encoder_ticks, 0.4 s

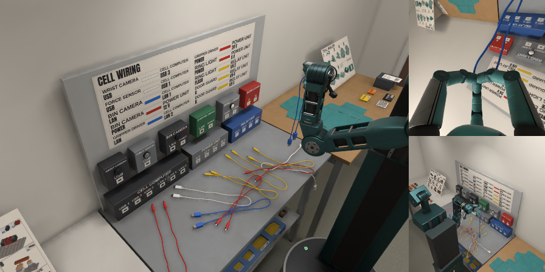R joints 87 48 127 -89 -110 -104, -95 -433 458, -62 -63 -46, 72 -69 -2, 0, tips 0 -6 137, 6 3 137, -7 4 139. Torso joints 674. Base. Camera 1018 -64 976, -61 -50 -61, -64 77 1
3034,2593,3492,1037,797,864,0,0,-6,137,6,3,137,-7,4,139,674,0,0,2048

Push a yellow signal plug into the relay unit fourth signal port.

3010,2594,3495,1020,795,851,7,0,8,126,-12,-7,120,12,-7,121,674,0,0,2048
